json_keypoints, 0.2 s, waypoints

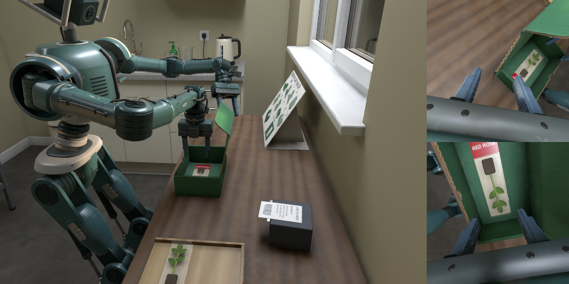R 436 -43 127, 0 0 -100, 100 -1 0, 63. L 530 188 198, 20 -60 -78, -84 -51 18, 54. Base. Camera 619 -1022 618, -12 90 -41, 99 12 -2
{"right": {"points": [435.4, -43.7, 247.1, 394.1, -42.9, 127.0, 477.2, -43.3, 127.1]}, "left": {"points": [506.3, 259.4, 291.4, 499.3, 168.9, 204.6, 561.5, 206.9, 191.5]}, "base": [0.0, 0.0, 0.000]}

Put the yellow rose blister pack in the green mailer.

{"right": {"points": [438.4, -95.3, 248.1, 396.5, -94.9, 128.2, 479.6, -95.2, 127.9]}, "left": {"points": [506.3, 259.4, 291.4, 499.3, 169.0, 204.5, 561.5, 207.0, 191.5]}, "base": [0.0, -0.1, 0.000]}
